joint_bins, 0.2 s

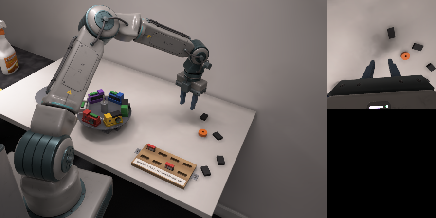R joints -3 53 -55 85 45 67 -34, 563 -288 92, -1 1 -100, -44 -90 0, 39. Torso joints 486. Camera -363 -355 759, 78 14 -61, 23 -97 8

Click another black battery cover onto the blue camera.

152 148 139 90 129 137 125 90 128
